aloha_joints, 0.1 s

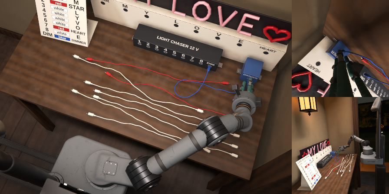R joints 80 -40 66 77 -56 -41 141, 683 -454 68, 86 -3 -51, -51 1 -86, 26. Torso joints 738. Base. Camera -74 -238 1522, 34 14 -93, 35 -94 -1
[1.400, -0.696, 1.149, 1.335, -0.982, -0.717, 2.457, 0.20, 0.738, 0.000, 0.000, 0.000]

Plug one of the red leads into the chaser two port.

[1.547, -0.893, 1.045, 1.499, -0.719, -0.655, 2.261, 0.20, 0.739, 0.000, 0.000, 0.000]
